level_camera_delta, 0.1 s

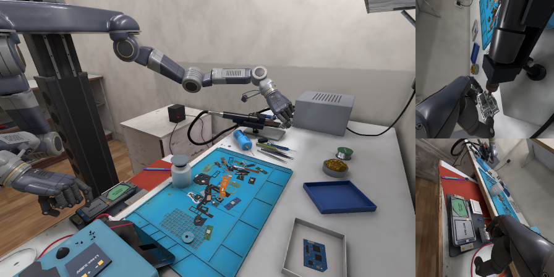R -371 387 381, 17 98 -11, 96 -14 23, 42, tips 15 7 117, 15 85 119, 7 43 74, -10 40 66, -21 39 59. L 316 332 765, 57 82 -3, 5 0 100, 39, tips 15 -10 113, 16 -82 112, 6 -45 63, -10 -43 56, -22 -42 51. Base. Camera 1149, -2 45 89, 100 4 0

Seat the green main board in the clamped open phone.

R500500500500500500499t500501500i500500500m500500500r500500500l500500500 L500500498500500500484t501482496i502518495m500500500r500501501l500501500 B500500500
